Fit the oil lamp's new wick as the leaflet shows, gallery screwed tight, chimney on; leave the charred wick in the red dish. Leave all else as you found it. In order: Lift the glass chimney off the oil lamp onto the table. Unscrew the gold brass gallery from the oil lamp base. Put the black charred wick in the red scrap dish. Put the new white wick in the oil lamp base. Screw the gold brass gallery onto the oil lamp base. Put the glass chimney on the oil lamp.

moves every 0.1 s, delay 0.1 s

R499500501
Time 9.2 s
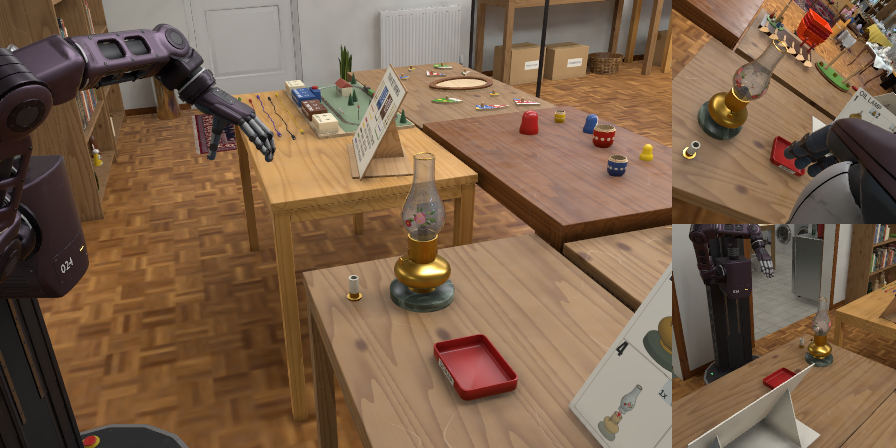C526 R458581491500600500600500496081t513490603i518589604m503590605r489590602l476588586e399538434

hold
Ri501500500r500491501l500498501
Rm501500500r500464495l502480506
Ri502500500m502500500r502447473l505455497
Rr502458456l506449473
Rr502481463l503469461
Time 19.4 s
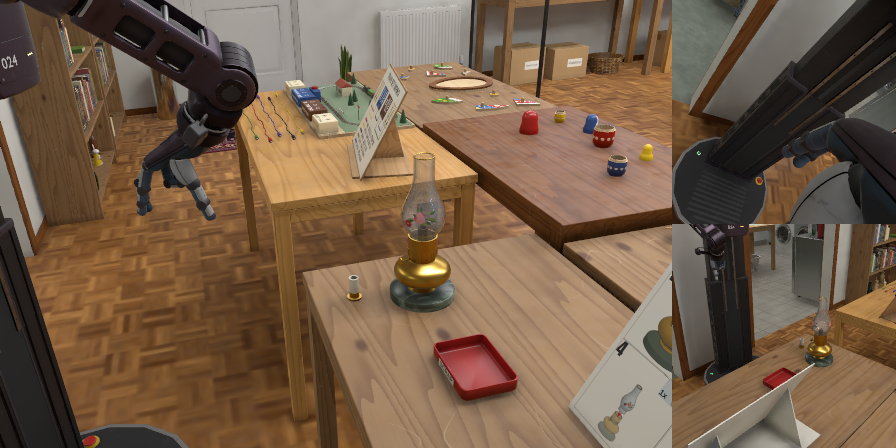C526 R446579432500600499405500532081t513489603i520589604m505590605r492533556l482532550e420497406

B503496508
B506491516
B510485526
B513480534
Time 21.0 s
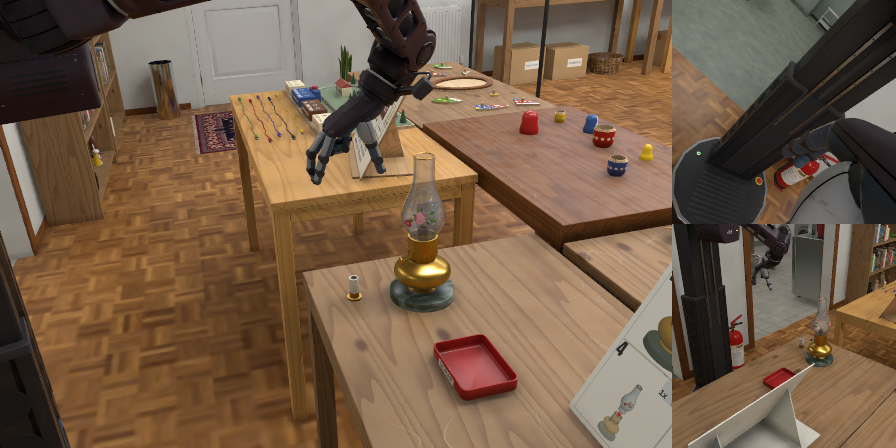C526 R506579462500600500404500471081t513489603i520589604m505590605r492533556l482532550e497497425

B535454585
B534455583
B532457579
B530459574
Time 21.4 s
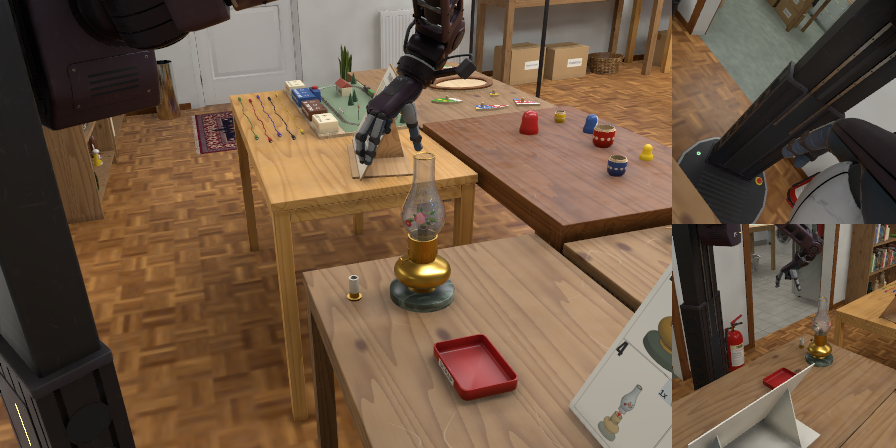C526 R523579483500600500414500449081t513489603i520589604m505590605r492533556l482532550e523497445

B528462570
B525465563
B522469556
B519473549
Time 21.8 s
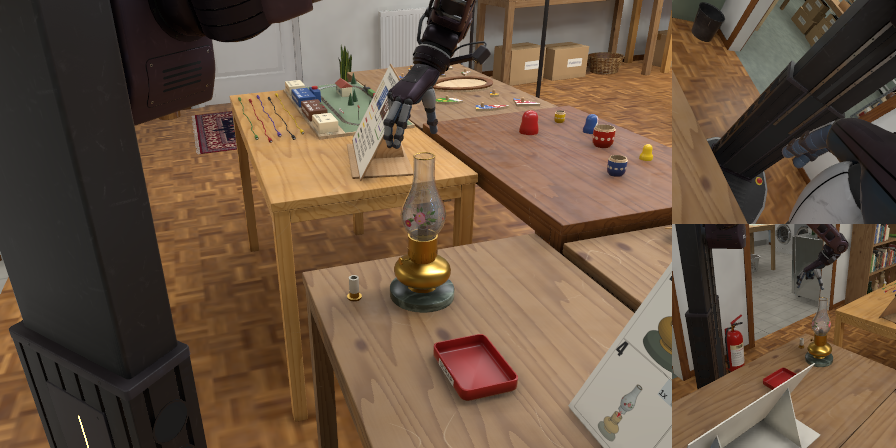C526 R533579503500600500425500434081t513489603i520589604m505590605r492533556l482532550e541497466

B515477541
B512482532
B509487523
B506492514
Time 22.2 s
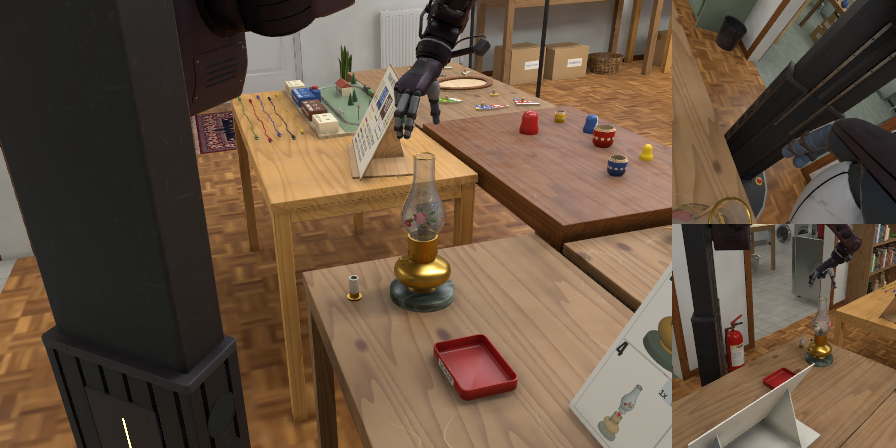C526 R537579515500600500433500426081t513489603i520589604m505590605r492533556l482532550e550497480

hold
hold
hold
hold
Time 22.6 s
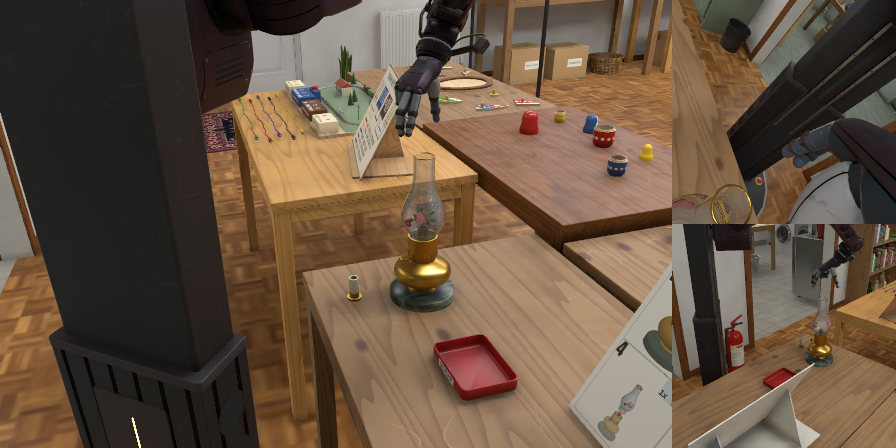C526 R537579517500600500434500425081t513489603i520589604m505590605r492533556l482532550e551497484

hold
hold
hold
hold
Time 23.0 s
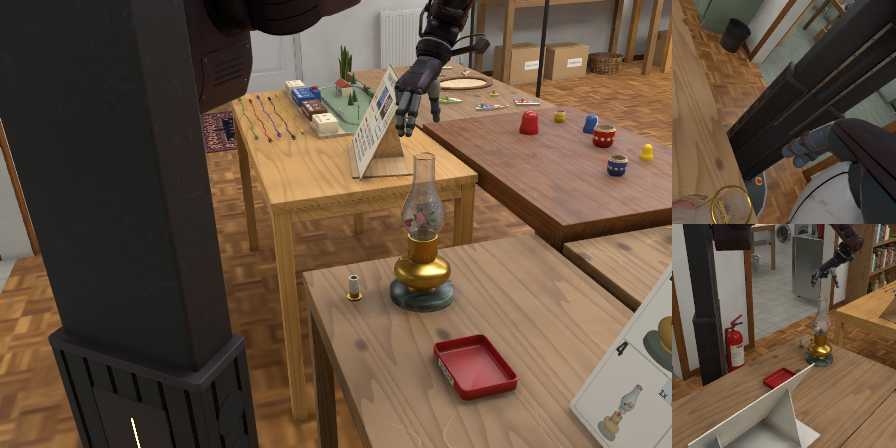C526 R538579517500600500434500425081t513489603i520589604m505590605r492533556l482532550e551497483

R498501499t500501500i500499500m500499500
R500510496t500512501i500485501m500488500
R502522493t500512501
R503532493t500513501i500489500m500488500
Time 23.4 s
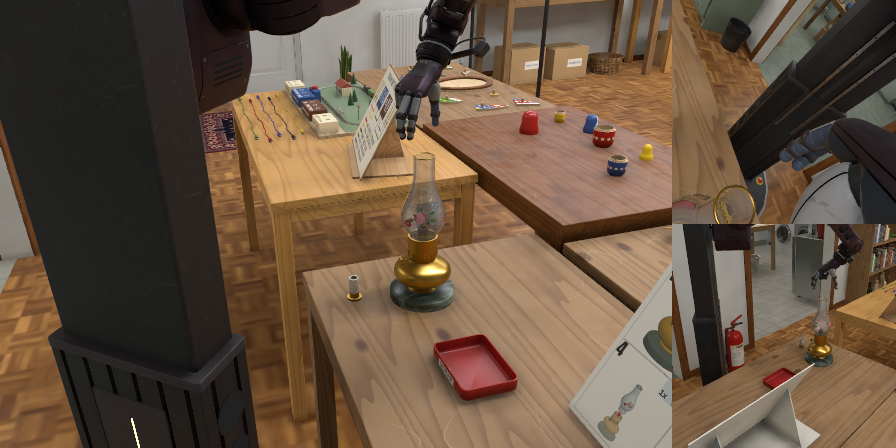C526 R538582516500600500434500425072t513496604i520579606m505583605r492533556l482532550e551498484

R502536495t500506500i500496500m500495500
R500531497t500504500m500495500e502526502
R499523498t500510500i500494500m500495500l500501499
R499512499501500500500t500501500i500499500m500499500
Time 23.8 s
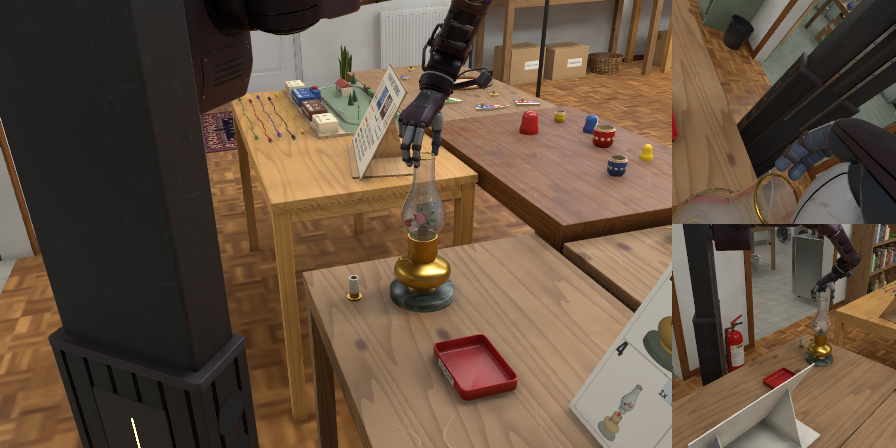C526 R539595514500600499434500425055t513505605i520573605m505574605r492533556l482532550e552507485

R499504499i500501500m500500499
Rm500501500
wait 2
Rt500505500i500495500m500495500
hold
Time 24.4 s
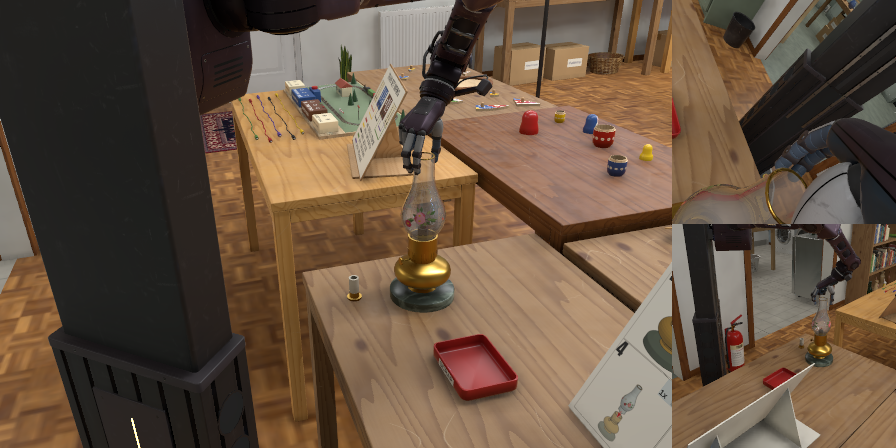C526 R539597514500600500434500425054t513506605i520572605m505573605r492533555l482533550e552510485

Rt500505500m500495500
Rt500504500i500495500m500495500
Rt500504500i500495500m500495500
Rt500504500i500495500m500495500
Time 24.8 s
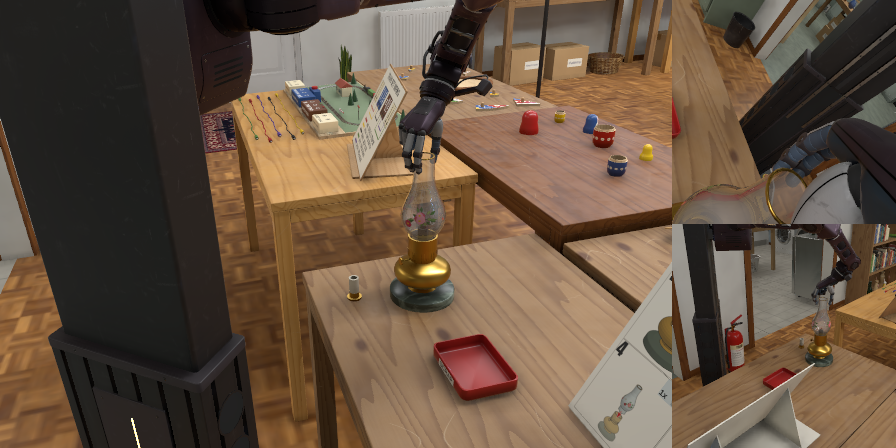C526 R539597514500600500434500425044t513511605i520567605m505568605r492533555l482533550e552510485

Rt500504500i500495500m500495500
Ri500497499m500498499
Rt501516497i499493499m500494498r500501498l500500499
Rt502527492i499488497m500489496r500500497l500500498
